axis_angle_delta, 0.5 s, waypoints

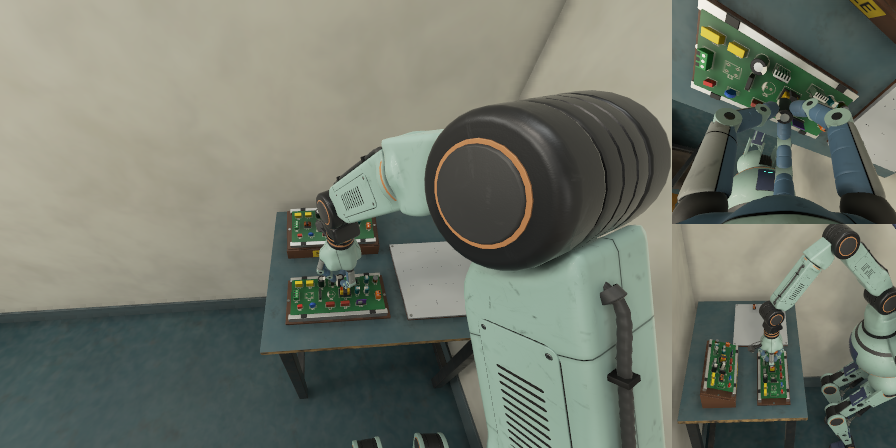R 426 167 88, 0 -1 -100, -2 -100 1, 15, tips 0 -15 146, 14 8 146, -13 8 146. Base. Camera 54 205 685, 68 -5 -73, -7 -100 0

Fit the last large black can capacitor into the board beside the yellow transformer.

position: -0.6 2.5 -3.0; rotation: 0.02 0.00 -1.00 13.8; gripper: 0.0; thumb: 0.0 0.7 -0.3; index: -0.9 -0.5 -0.4; middle: 1.0 -0.6 -0.5
base: 0.0 0.0 0.0
